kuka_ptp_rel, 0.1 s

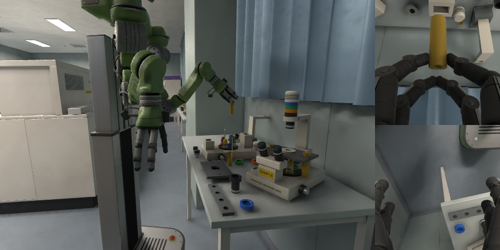R joints 59 -53 89 75 124 142 -24, 232 -446 1006, 0 0 -100, 0 100 0, 126, tips 18 -74 147, 18 74 147, -18 74 147, -18 -74 147. L joints -10 -17 38 119 121 119 65, 520 197 1137, 70 19 -69, -26 97 0, 16, tips 19 16 146, 18 -16 146, -18 -7 146, -18 3 146. Torso joints 818. Base. Camera 410 -980 1195, -14 98 -17, 99 14 -2

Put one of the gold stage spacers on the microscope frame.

R: PTP_REL {A1 0.01, A2 0.05, A3 -0.01, A4 -0.05, A5 0.01, A6 -0.01, A7 -0.01}
L: PTP_REL {A1 -3.43, A2 1.39, A3 0.05, A4 -3.37, A5 -6.46, A6 3.39, A7 4.90}
L: GRIP(1.2)
